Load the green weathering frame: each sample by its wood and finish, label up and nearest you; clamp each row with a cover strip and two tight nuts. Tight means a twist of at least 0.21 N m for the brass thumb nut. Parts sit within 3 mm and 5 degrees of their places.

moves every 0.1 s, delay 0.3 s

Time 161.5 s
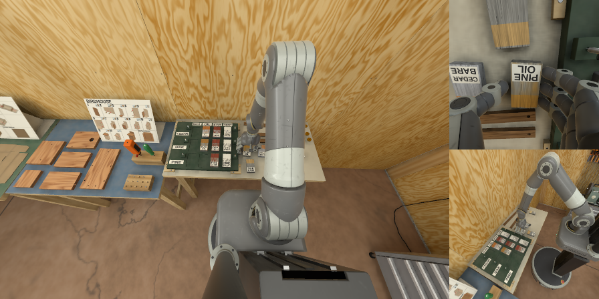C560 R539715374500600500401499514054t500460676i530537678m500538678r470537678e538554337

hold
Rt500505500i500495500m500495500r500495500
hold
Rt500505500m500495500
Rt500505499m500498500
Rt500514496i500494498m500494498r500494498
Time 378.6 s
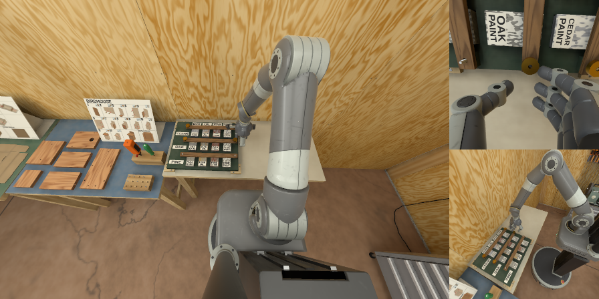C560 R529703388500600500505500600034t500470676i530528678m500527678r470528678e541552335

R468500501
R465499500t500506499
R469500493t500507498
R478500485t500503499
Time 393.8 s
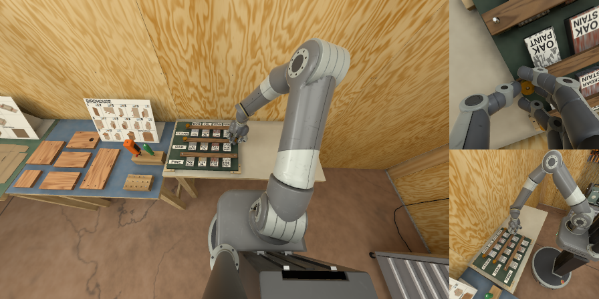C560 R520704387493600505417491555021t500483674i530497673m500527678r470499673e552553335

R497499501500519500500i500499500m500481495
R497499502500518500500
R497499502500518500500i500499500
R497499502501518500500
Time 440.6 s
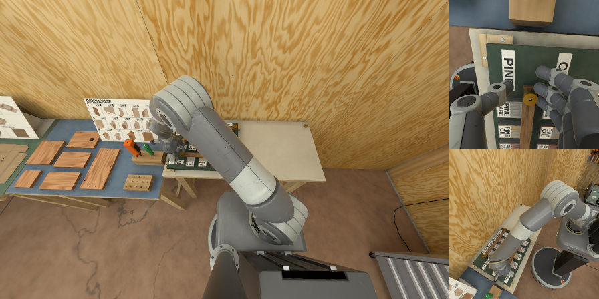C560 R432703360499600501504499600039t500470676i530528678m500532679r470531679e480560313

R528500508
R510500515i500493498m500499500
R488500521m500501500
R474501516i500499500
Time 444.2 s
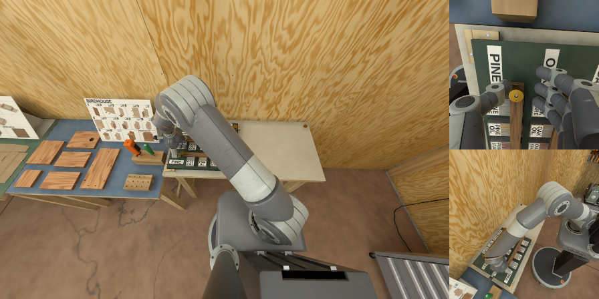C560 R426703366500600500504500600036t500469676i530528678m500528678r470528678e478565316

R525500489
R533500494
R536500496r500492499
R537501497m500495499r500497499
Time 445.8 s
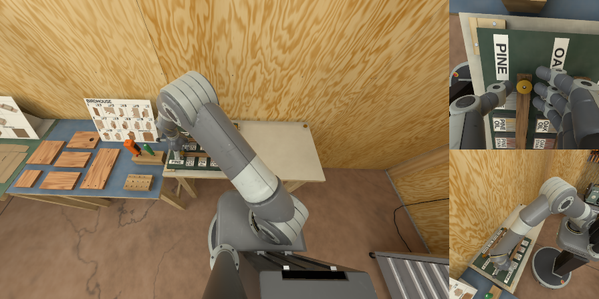C560 R436703364500600500505500600035t500470675i530528678m500528678r470528678e481561316

R501500500500488500500
R501499500500478500500
R500499499500469500500
R500500499501464501500
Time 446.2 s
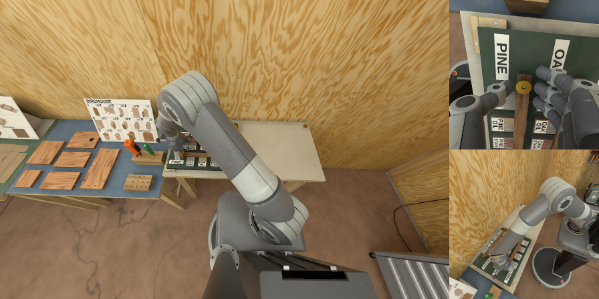C560 R436703364500600500492500600035t500470675i530528678m500528678r470528678e482561317

R501501499503463502500
R502501499505469503500
R502502498505479503500
R501501498503489503500
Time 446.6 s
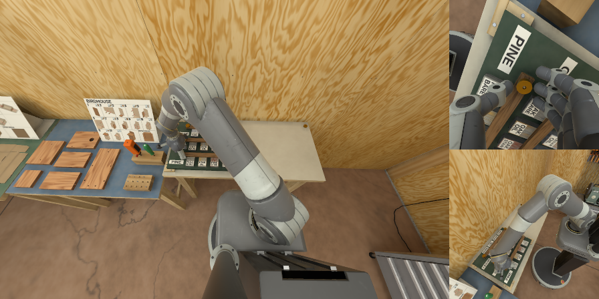C560 R436704363498600503442496581035t500470675i530528678m500528678r470528678e487560320

hold
R501500500500500500500
hold
Rt500501500i500498500m500498500r500498500
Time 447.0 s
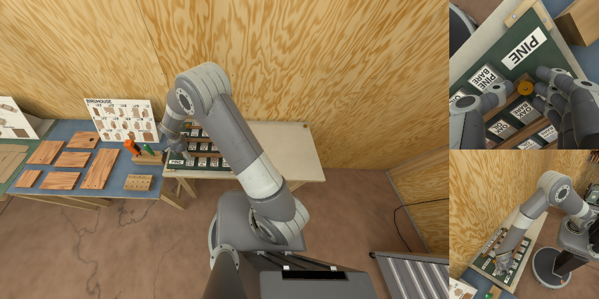C560 R436704363494600507430491571035t500470675i530528678m500528678r470528678e489558321

Rt500504500i500495500m500495500r500495500
hold
Ri500495500m500495500r500495500
Rt500504501i500495500m500501500r500495500
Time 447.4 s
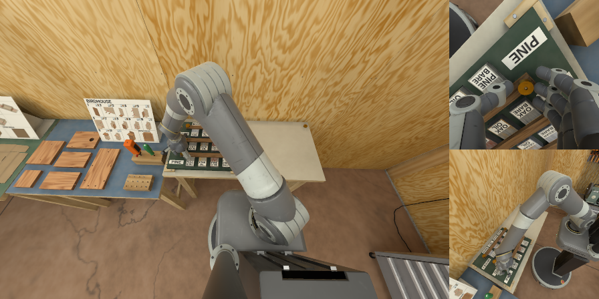C560 R436704363494600507431491571031t500471675i530525678m500526678r470525678e489558321

Ri500495500r500495500
Rt500504500i500495500r500495500
Rt500505500i500495500r500495500
Rt500505500i500495500r500495500
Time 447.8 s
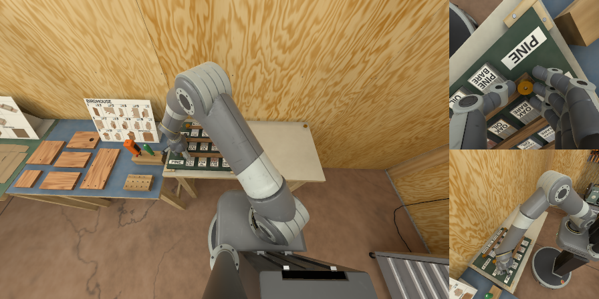C560 R436704363494600506431491571028t500475676i530520678m500526678r470520678e489558321

Rt500505500i500495500r500495500
Rt500500499i500495500r500495500
Ri500495500r500495500
Ri500495500r500495500
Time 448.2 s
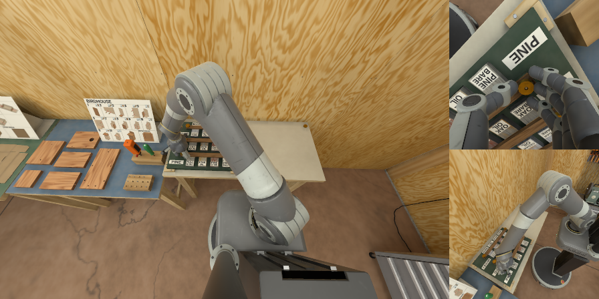C560 R436704363494600506431491572026t500478676i530514678m500527678r470514678e489558321

Ri500495500r500495500
Rt500502500i500500499m500498500r500500499
Rt500510497i500498498m500495498r500497498
Rt500518493i500494496m500490497r500494496
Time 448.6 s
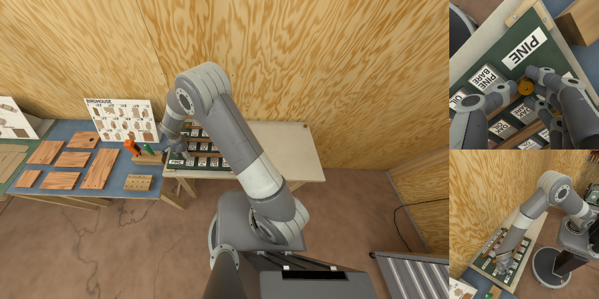C560 R436704363494600506431491571027t500477676i530509678m500527678r470508678e489558321

Rt500525489i500489495m500486495r500489495
Ri500491496m500486496
Ri500495498r500495498
hold
R499499503501504500500
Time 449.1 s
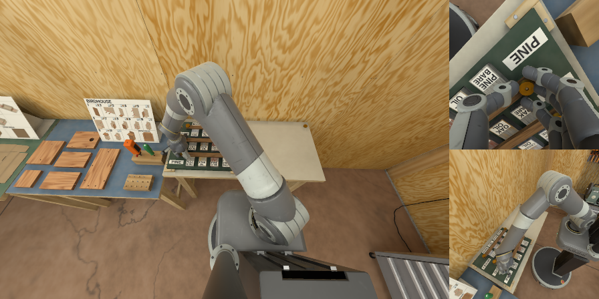C560 R436704362494600506431492572022t500481675i530500673m500527678r470500673e489558321

R499499503501510500500
R499499503501516500500t500521490i500498500m500483495r500498500
R499499503501520500500
R499499503500522500500
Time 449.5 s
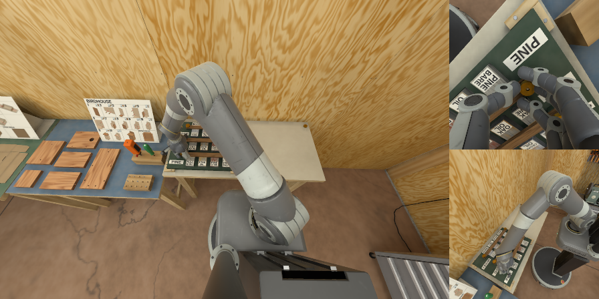C560 R436704362495600506435492576021t500483674i530499672m500527678r470498673e488558320

R499499503500522500500m500482495
R499499503501521500500t500520491i500499500
R499499503501521500500
R499499504500521500500r500499500
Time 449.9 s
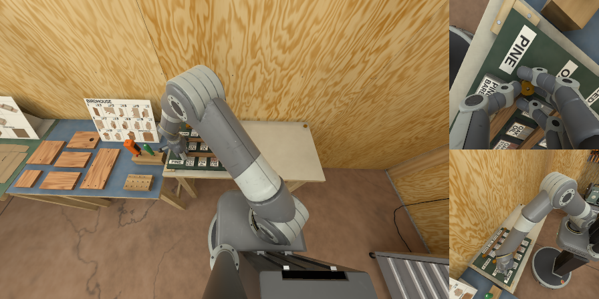C560 R436704362497600507461492592020t500484674i530497673m500527678r470497673e484558316

R500499504500520500500
R500499504501519500500
R500499504501519500500
R500499504500518500500m500481494
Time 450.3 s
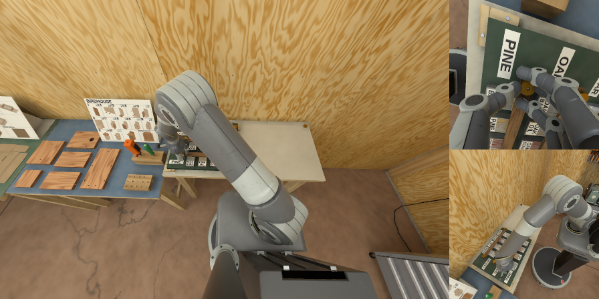C560 R435704362500600508494492600020t500484674i530496673m500527678r470496673e480559312

R501499504500517500500
R501499504501517500500
R501499504501517500500
R502499504500516500500
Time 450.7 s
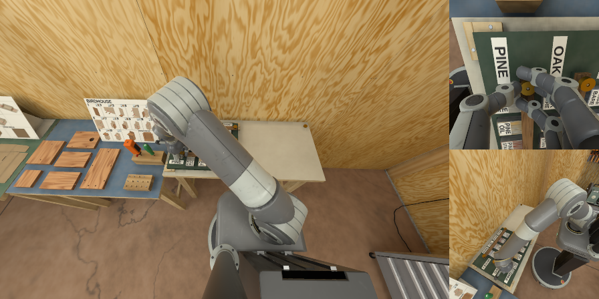C560 R435704362502600508518492598020t500484674i530496673m500527678r470496673e476560309

R502499504500514500500m500480494
R502499504500510500500
hold
hold
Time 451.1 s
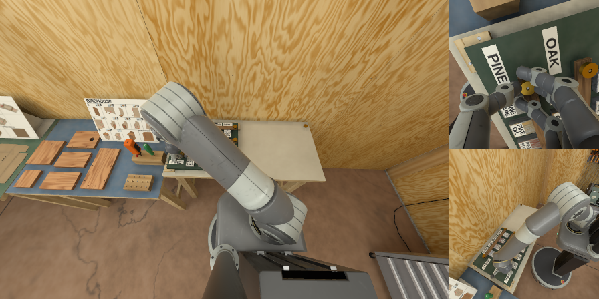C560 R435704362504600508543492590020t500484674i530496673m500527678r470496673e474561306

R503499504501506500500
R503499504501512500500
R503499503500515500500
R503499503500516500500
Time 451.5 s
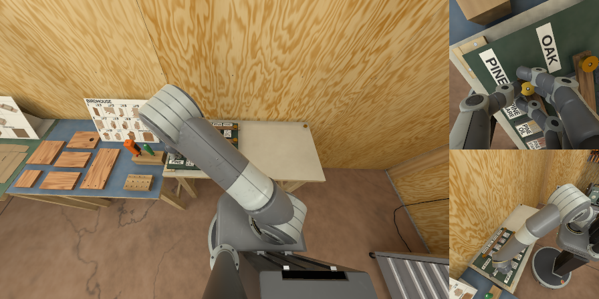C560 R435704362504600507549492587020t500484674i530496673m500527678r470496673e473561306

R503499503500516499500
R503500503500515499500
R504500503500510500500
hold
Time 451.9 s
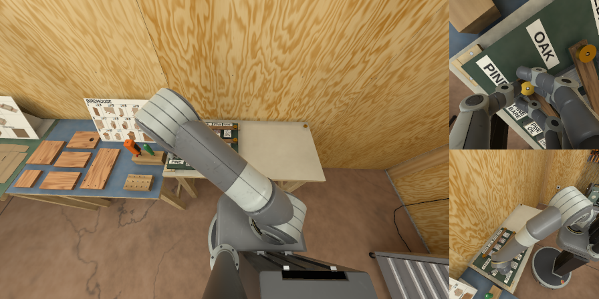C560 R434704362505600507565492575020t500484674i530496673m500527679r470496673e470563303

hold
R504500502500507500500
R504500503500513500500
R504500503500515500500
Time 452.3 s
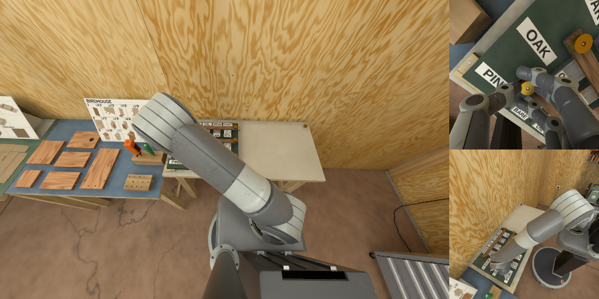C560 R434704362506600506573491568020t500484674i530496673m500527679r470496673e470564303

R504500502500516500500
R504500502500517500500
R504500502500517499500
R504500502500511499500
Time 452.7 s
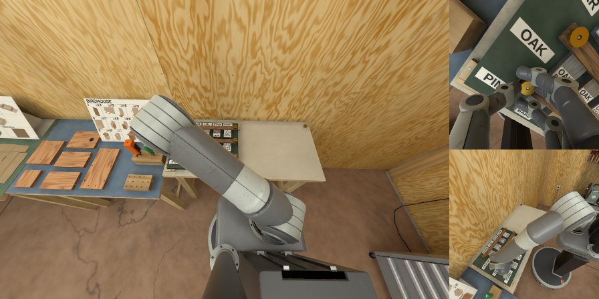C560 R434704363507600505584492554020t500484674i530496673m500527679r470496673e468565302

hold
hold
R504500502500507500500
R504500502500513500500
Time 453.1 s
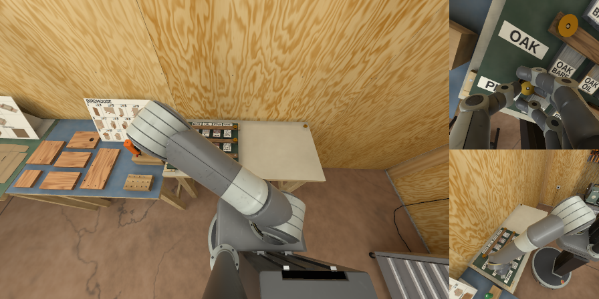C560 R434704363508600504592491539021t500484674i530496673m500528679r470496673e467566301

R504500502500517500500
R504500503500518500500
R504500504500517500500
R504500504500516500500
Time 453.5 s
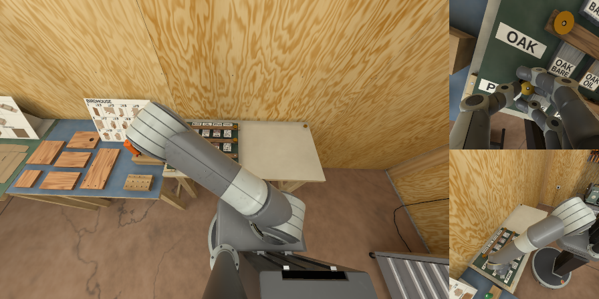C560 R434704363509600503596491528021t500484674i530496673m500528679r470496673e465567300

R504500504500510500500
hold
hold
R504500505500507500500
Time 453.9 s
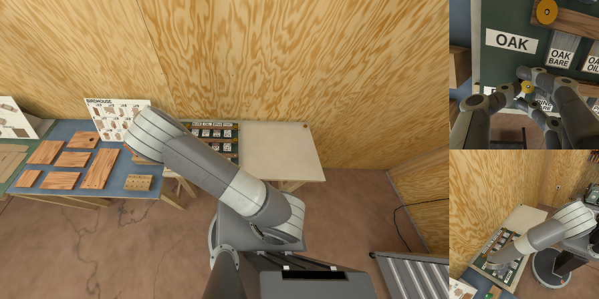C560 R434704363509600500599491506020t500484674i530496673m500527679r470496673e464569299

R505500506500513500500
R505500507501515500500
R505500505501516500500
R505500504500516500500
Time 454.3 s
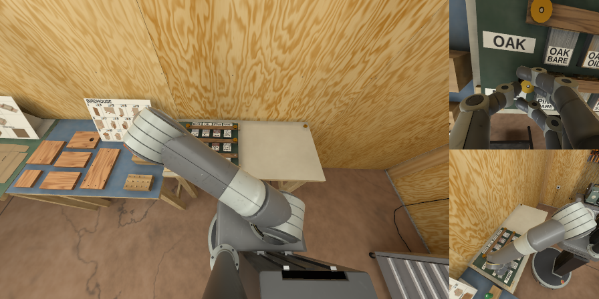C560 R434704363509600499600491498020t500484674i530496673m500527679r470496673e463570299

R505500504500515500500
R505500503500510500500
R505500502
hold
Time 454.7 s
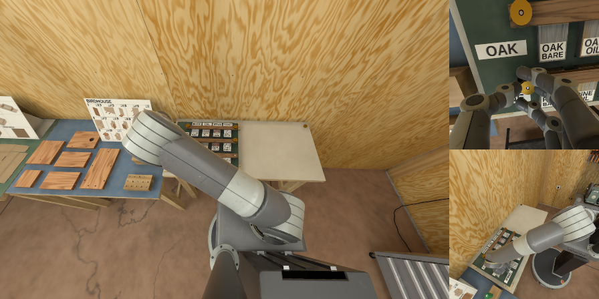C560 R434704364508600497596492473020t500484674i530496673m500527679r470496673e462571298

hold
R501500500500500500500
hold
Rt500519491i500499500m500478493r500499500
hold
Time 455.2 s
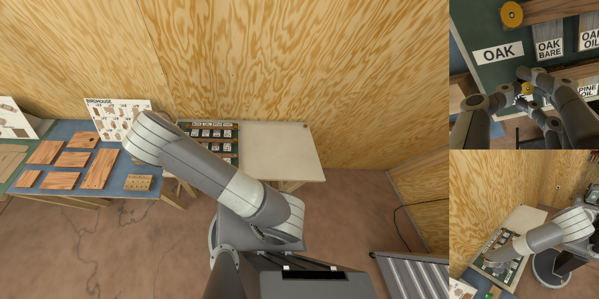C560 R434704364508600497595492471020t500485674i530496673m500528679r470496673e462571298

R500500500500500500500
hold
hold
hold
R502500500t500513495m500483495
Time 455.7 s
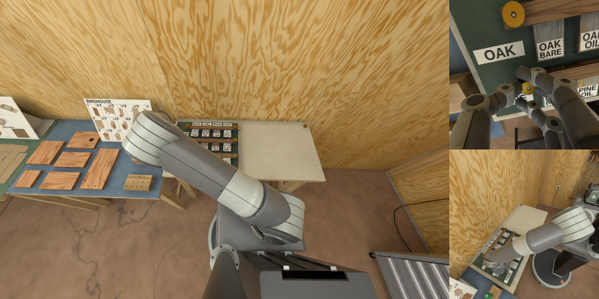C560 R433704364508600497596491472020t500485674i530495672m500529679r470495673e462572298

R504500501500502500500t500504499m500495499
R506500501t500499500i500501500m500501500r500501500
Rt500498499i500503500m500503500r500503500
Rt500498499i500504500m500504500r500504500
Rt500498499i500507501m500505500r500507501
Rt500487500i500526504m500511499r500526504
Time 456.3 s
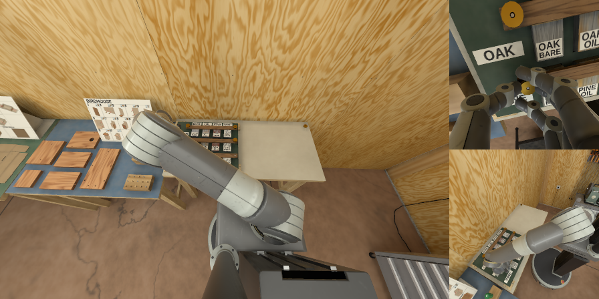C560 R434704364508600497595491471023t500482675i530496672m500529679r470495673e462571298

R502500501t500476500i500533505m500517499r500533505
Rt500466499i500538504m500523499r500538504
Rt500469500i500536502m500526499r500537502
Rt500472501i500529502m500526500r500529502
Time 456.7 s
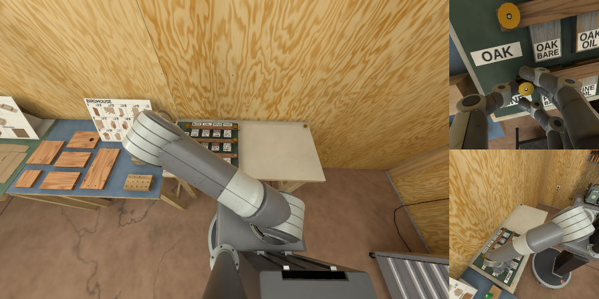C560 R435704365508600497595491470046t500470675i530517676m500540679r470517676e462571299

Rt500478501i500531500m500522500r500532500
Rt500476501i500530500m500522501r500530500
Rt500471499i500526499m500520499r500526499
Rt500479500i500519500r500519500
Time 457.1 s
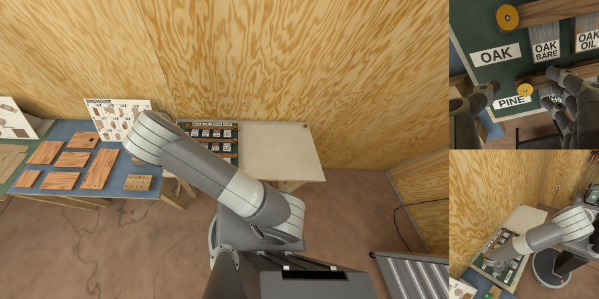C560 R435704365508600497595491470104t500440676i530553679m500567679r470552679e462571299

Rt500488500m500506499r500510500
Ri500508500r500508500
Rt500497499i500505499r500505499
Rt500497499
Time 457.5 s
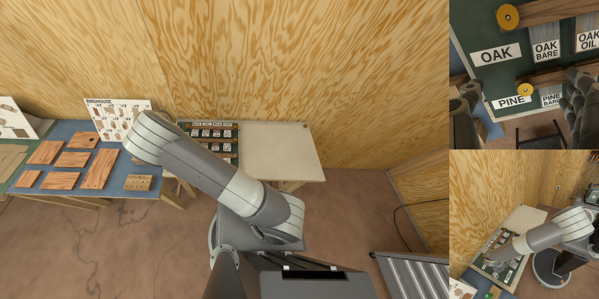C560 R435704365508600497595491470152t500411676i530584679m500590678r470584679e462571299

R500499500
R500498500
R500494500
R503490500
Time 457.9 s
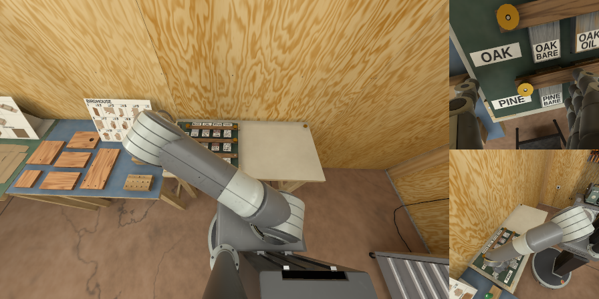C560 R435704365508600497595491470152t500408676i530590678m500591678r470590678e462571299

R511486502500499500500
R522485505500498500500
R535489508500496500500
R545494510499494500500
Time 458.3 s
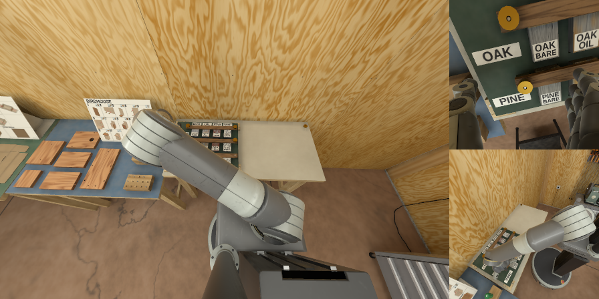C560 R436701365508600497595492470152t500407676i530590678m500591678r470590678e464568298

R550497511499492500500
R551498511499491500500
R551499510499489501500
R551500511499488501500
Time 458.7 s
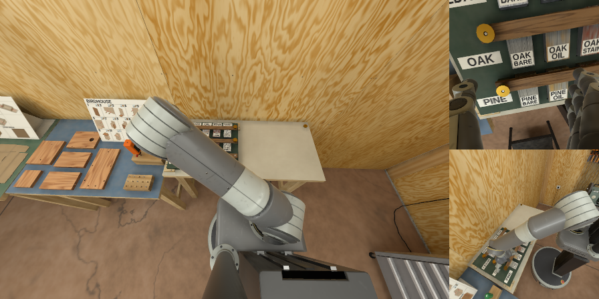C560 R452697368508600497597492478152t500407676i530590678m500591678r470590678e472560302

R552500512499488500500
R552500511499487500500
R552500511500487501500
R552499511500487501500
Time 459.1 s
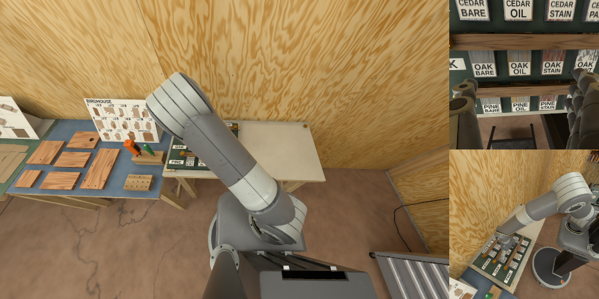C560 R475697373507600498600493495152t500407676i530590678m500591678r470590678e483554310

R552499511499487500500
R551500511499487500500
R552500511499487501500
R552500511499487501500
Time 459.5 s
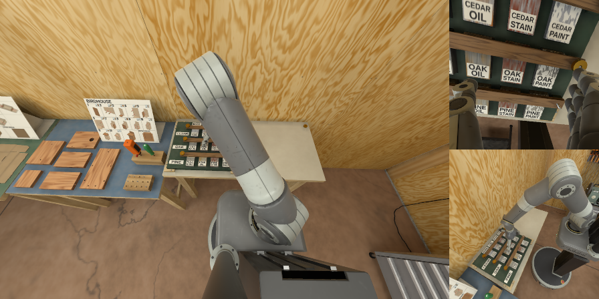C560 R498696377506600498599494516152t500407676i530590678m500591678r470590678e497550318

R552499511500487501500
R551500511500487501500
R552500511500487500500
R552500511500487500500
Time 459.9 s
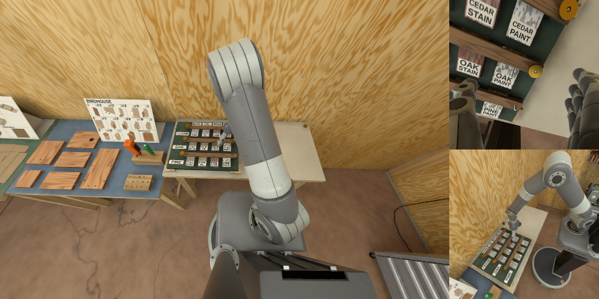C560 R521697382505600498593496536152t500407676i530590678m500591678r470590678e512548325

R551500511499487501500
R551500511499487501500
R552500511500487501500
R552499511500487501500
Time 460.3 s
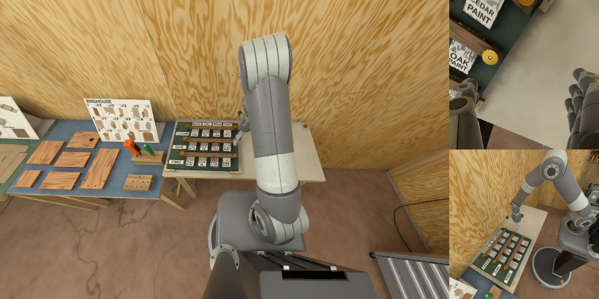C560 R544697387504600499584497555152t500407676i530590678m500591678r470590678e527549331

R552499511500487500500
R552500511500488500500
R551500511500488501500
R551500511500487501500
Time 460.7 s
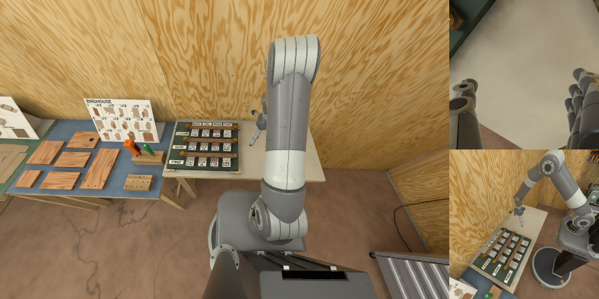C560 R567696391503600499571499571152t500407676i530590678m500591678r470590678e543552334

R551500511501487500500
R552500511501487500500
R551500511500487501500
R552500511500487501500
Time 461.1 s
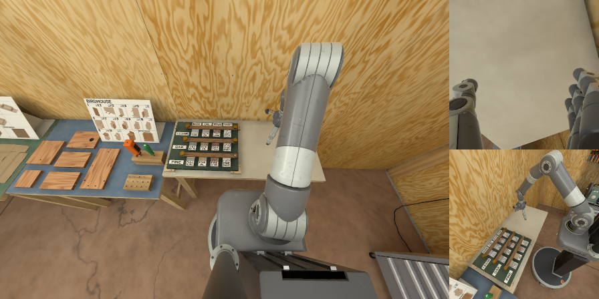C560 R592697396502600499553500585152t500407676i530590678m500591678r470590678e558557336

R552500511501487500500
R552500511501487500500
R551500511501487501500
R551502511501488501500
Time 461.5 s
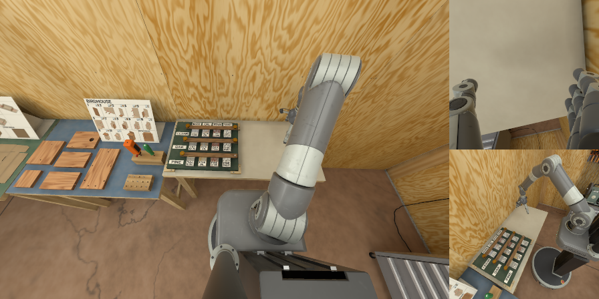C560 R615697401501600499534500594152t500407676i530590678m500591678r470590678e573565337

R549506510501489500500
R543512510501490500500
R530519507500493500500
R517522503500494499500
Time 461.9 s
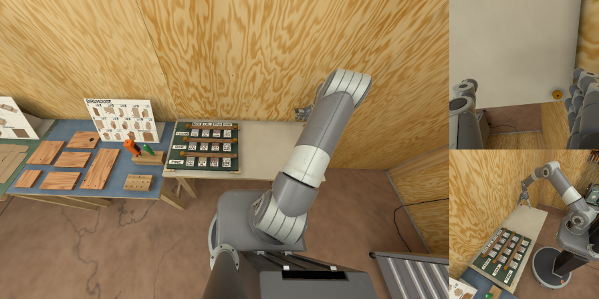C560 R637698406500600500516500599152t500407676i530590678m500591678r470590678e587578338

R505518502501495499500
R501511501
R500505500
hold
